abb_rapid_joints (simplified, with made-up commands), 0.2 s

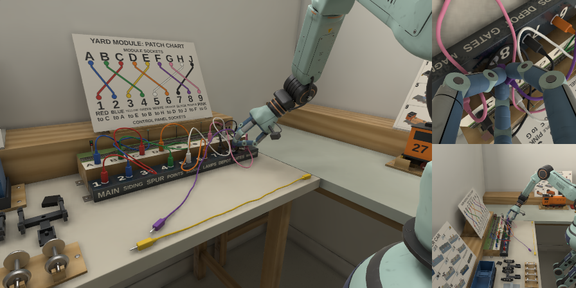R joints 33 46 93 70 51 -134, 551 -174 65, 48 50 -72, 50 52 70, 4, tips 0 -6 144, 11 4 146, -12 4 146. Torso joints 271. Base. Camera -39 349 326, 76 -56 -33, -58 -81 4
MoveAbsJ [32.9,46.2,92.9,70.3,51.4,-133.8], v10, fine, tool0;
g_MoveTo 3.9;
Set_thumb [0.0,-5.6,144.0];
Set_index [11.3,3.8,146.3];
Set_middle [-11.7,3.9,146.0];
Set_torso [271.1];
Set_base [0.0,0.0,0.0];

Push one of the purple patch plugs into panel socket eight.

MoveAbsJ [32.8,46.7,92.7,70.7,51.1,-134.1], v20, fine, tool0;
g_MoveTo 0.0;
Set_thumb [0.0,-1.6,142.0];
Set_index [-2.3,-1.0,139.2];
Set_middle [1.4,-0.9,139.1];
